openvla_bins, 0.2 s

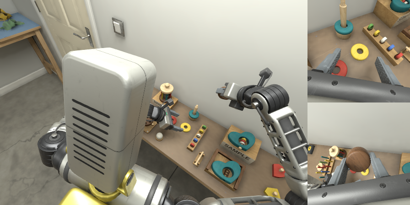R 275 -33 602, -7 -12 99, 92 37 11, 48. L 127 100 807, 77 32 55, 12 77 -63, 79. Base. Camera 736, 3 -64 -77

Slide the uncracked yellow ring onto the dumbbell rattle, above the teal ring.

128 128 128 128 128 128 71 131 132 127 128 130 129 184 128 128 128
